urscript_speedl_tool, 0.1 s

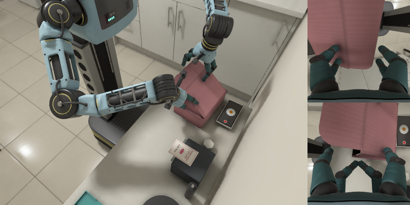R 89 645 499, 30 84 45, 84 0 -54, 112, tips 19 -66 131, 19 64 132, -19 5 131, -19 -8 133. L 164 598 626, -18 97 15, -75 -23 62, 89, tips 18 52 131, 19 -53 131, -19 -53 131, -19 52 131. Base. Camera 755, -2 80 60, 100 2 0

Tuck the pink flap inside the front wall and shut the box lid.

speedl(in_tool([0.000, 0.000, 0.000, 0.00, 0.00, 0.00]), a=5) # right
rq_move(0) # right
set_thumb([0.000, 0.000, 0.000]) # right
set_index([0.000, 0.000, 0.000]) # right
set_middle([0.000, 0.000, 0.000]) # right
set_ring([0.000, 0.000, 0.000]) # right
speedl(in_tool([0.000, -0.007, -0.046, -0.37, 0.01, -0.01]), a=5) # left
rq_move(52) # left
set_thumb([0.000, 0.000, 0.000]) # left
set_index([0.000, 0.000, 0.000]) # left
set_middle([0.000, 0.000, 0.000]) # left
set_ring([0.000, 0.000, 0.000]) # left
set_base([0.000, 0.000, 0.00])
